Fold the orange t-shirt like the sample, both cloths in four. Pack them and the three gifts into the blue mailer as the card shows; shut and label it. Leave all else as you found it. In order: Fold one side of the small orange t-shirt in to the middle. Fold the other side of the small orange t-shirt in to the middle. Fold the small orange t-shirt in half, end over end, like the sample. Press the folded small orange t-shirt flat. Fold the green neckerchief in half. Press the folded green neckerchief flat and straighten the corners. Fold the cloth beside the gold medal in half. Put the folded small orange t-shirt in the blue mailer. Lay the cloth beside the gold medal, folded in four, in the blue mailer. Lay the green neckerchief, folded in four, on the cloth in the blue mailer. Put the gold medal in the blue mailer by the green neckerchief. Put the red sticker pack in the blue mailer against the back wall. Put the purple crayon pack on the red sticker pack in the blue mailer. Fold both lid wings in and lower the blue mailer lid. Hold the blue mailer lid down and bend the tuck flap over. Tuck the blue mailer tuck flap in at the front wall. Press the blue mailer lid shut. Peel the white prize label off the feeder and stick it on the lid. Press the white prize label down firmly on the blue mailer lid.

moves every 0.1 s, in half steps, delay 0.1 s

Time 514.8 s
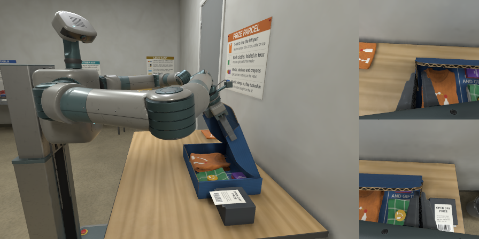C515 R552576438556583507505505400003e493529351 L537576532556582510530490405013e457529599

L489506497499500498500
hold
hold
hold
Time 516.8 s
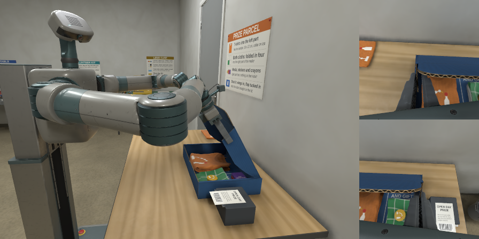C515 R550577438557582508505506400003e489530351 L536577532557582509530490405013e453529597

R527502506 L528498504 B487500499
R528500504 L530496503 B486500500
R532500503 L532496503 B486500500
R535500504 L535498504 B485500500
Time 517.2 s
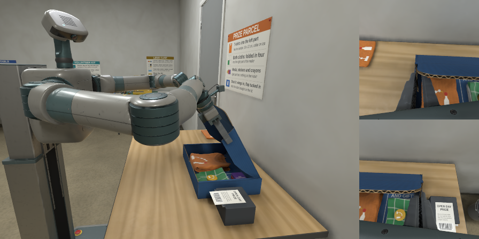C515 R549577438557582508505506400003e484530352 L536577532556582509530490405013e449529595

R537500505 L537498505 B484500500
R537500505500500500500e511496522 L539498505e511502488 B483500500
R538500507 L539498505e516500483 B483500499
R540500506 L539496505 B483500499
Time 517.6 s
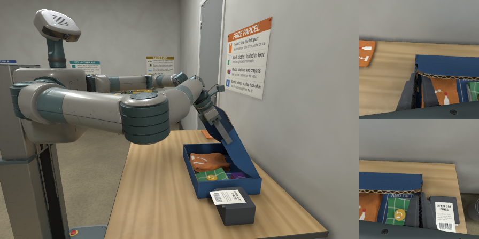C515 R549577437557582508505505400003e478530354 L536577532556582509530490405013e444529591

R539498505 L539496505 B483500500
R539498505 L537496503 B484500500
R537498505 L537498503 B484500500
R535500506 L535498504 B485500500
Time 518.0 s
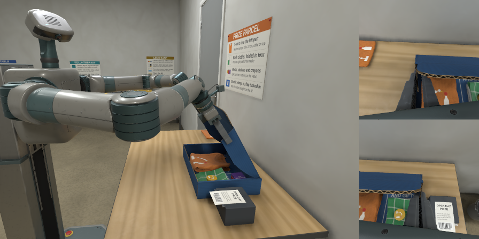C515 R549577437557582508505505400003e473530356 L536577532556582509530490405013e440529588

R535500504 L535498504 B485500500
R533500504 L533498504 B486500499
R530500503 L530498503 B487500499
R526500502 L526498502 B489500500
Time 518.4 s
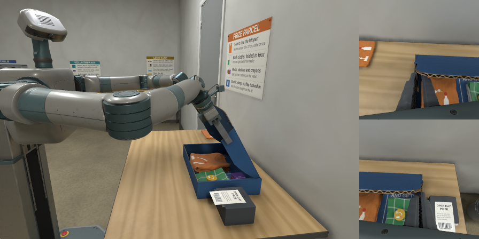C515 R549577437557582508505505400003e468530359 L536577531556582509530490405013e436529584

R524500503 L523498501 B490500500
R521500502 L521498502 B491500500
R518500503 L517498501 B493500500
R515500500 L513498502 B495500500
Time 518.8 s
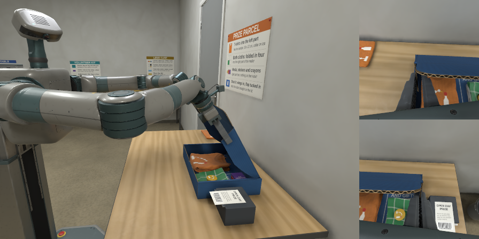C515 R549577437557582507505505400003e465530361 L536577531557582509530490405013e434530581

R511500501 L511498501 B496500500
hold
hold
R502500499
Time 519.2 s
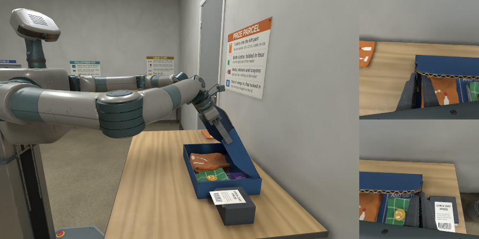C515 R550577437557582507505505400003e464530361 L536577531557582509530490405013e433530580

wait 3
R497498499500500500500
hold
Re502506506 Le505506494
Re502508508 L497496499e505510494
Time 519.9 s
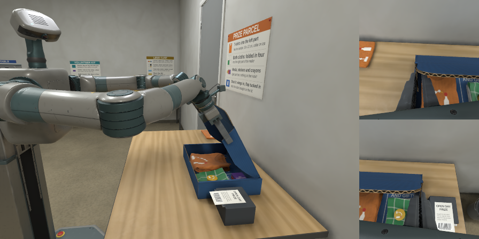C515 R550577437557582507506505400003e465530361 L537577531557582509530490405013e433530580

R498496501e502512506 Le503512495
Re502516508 Le503514495
Re502518508 Le506518492
Re502520508 Le504518492
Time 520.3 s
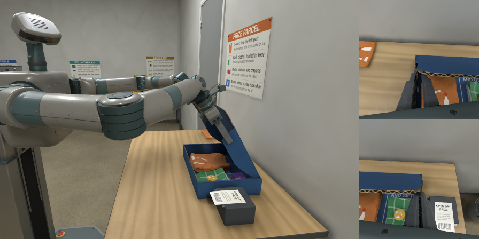C515 R550577437556582507506505400003e465532362 L537577531557582509530490405013e434532580

Re502522508 Le505520490
Re502526508 Le505524490
Re502526508 Le505526490
Re502524508 Le505524490
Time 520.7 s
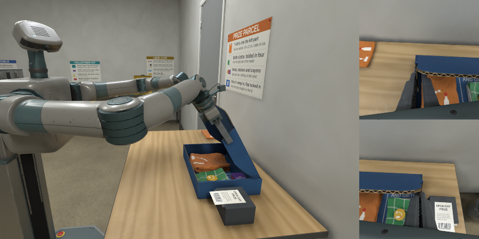C515 R550577437556582507505505400003e465535362 L537577531557582509530490405013e434535580

Re500522508 Le505522490
Re501526510 Le505524490
Re501526510 Le505524488
Re501528510 Le505526488
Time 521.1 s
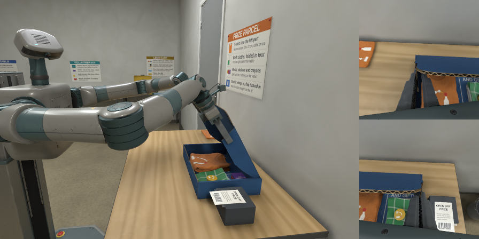C515 R550577437556583507505505400003e465539363 L536577531557582509530490405013e434539579

Re501528510 Le505526488
Re501526510 Le505526488
Re501524510 Le505524488
Re501524510 Le505524488
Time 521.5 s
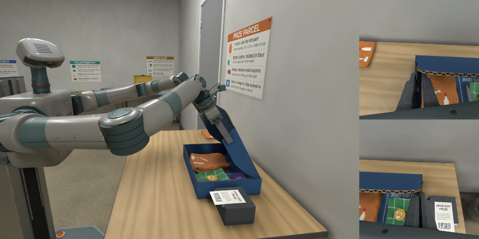C515 R550577437556583507505505400003e465543365 L536577531557582509530490405013e434542578

Re499524511 Le505522488
Re499524511 Le504524486
Re500526513 Le504526486
Re500526513 Le503526484
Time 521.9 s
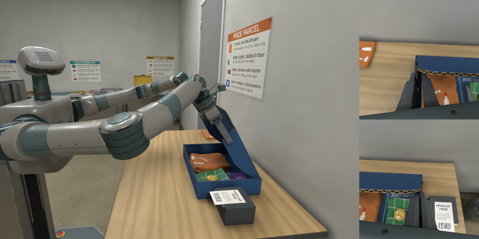C515 R550577437556582507505505400003e464546366 L536577531557582509530490405013e434546576

Re500528513 Le503526484
R497500499e500524513 L498500501e504522486
Re499520511 Le505518488
hold
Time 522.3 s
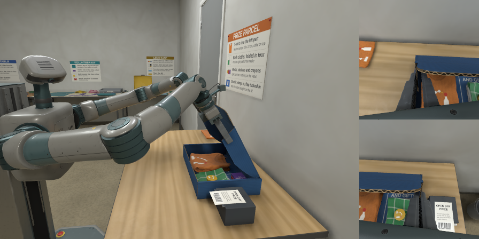C515 R550577437556582507505505400003e464549368 L536577532557582509530490405013e434549575

Re502514508 Le503512491
R500500500
hold
hold
